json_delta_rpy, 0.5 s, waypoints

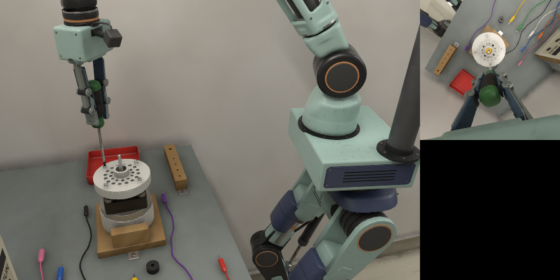R 568 87 295, 0 1 -100, 42 91 1, 26. Base. Camera 385 810 642, -6 -86 -51, -100 7 0

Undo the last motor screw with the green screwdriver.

{"arm": {"position": {"x": 1.5, "y": -0.2, "z": 2.5}, "rotation": {"roll": -0.6, "pitch": 0.5, "yaw": -38.5}, "grip": 0.00}, "base": {"forward": 0.1, "left": -0.1, "turn_left": 0.0}}
